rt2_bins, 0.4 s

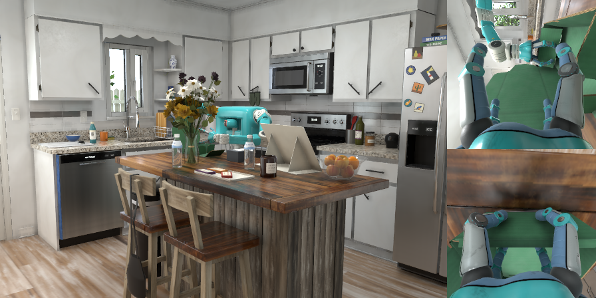R 471 -121 969, 0 -2 -100, -71 71 -1, 63, tips 0 -38 123, 38 0 123, 0 38 123, -38 0 123. L 465 99 1077, -1 -100 4, -70 -2 -71, 126, tips 0 73 123, 73 0 123, 0 -73 123, -73 0 123. Base. Camera 2311 2411 1340, -65 -75 -12, -75 66 0

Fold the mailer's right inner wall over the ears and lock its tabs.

0 128 128 128 128 128 128 130 128 128 128 128 128 128 128 128 128 128 128 128 128 130 123 125 127 135 0 128 128 128 128 128 128 128 128 128 128 128 128 128 128 128
